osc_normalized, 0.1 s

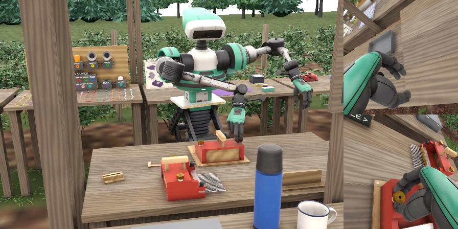R 553 -68 937, 1 0 -100, 76 -65 0, 16, tips 11 32 123, 25 61 125, 5 64 126, -10 43 56, -22 41 51. L 432 377 1008, 0 2 -100, -100 -8 0, 32, tips 15 -23 124, 24 -70 126, 6 -70 125, -10 -40 66, -21 -39 59. Base. Camera 1880 -911 1505, -90 35 -28, 37 93 -3

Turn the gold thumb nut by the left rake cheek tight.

[-0.004, 0.003, -0.001, -0.004, -0.007, -0.055, 0.98, 0.000, 0.000, 0.000, 0.000, 0.000, 0.000, 0.000, 0.000, 0.000, 0.000, 0.000, 0.000, 0.000, 0.000, 0.000, 0.000, 0.000, 0.000, 0.000, 0.000, 0.000, 0.34, 0.000, 0.000, 0.000, 0.000, 0.000, 0.000, 0.000, 0.000, 0.000, 0.000, 0.000, 0.000, 0.000, 0.000, 0.000, 0.000, 0.000, 0.000]
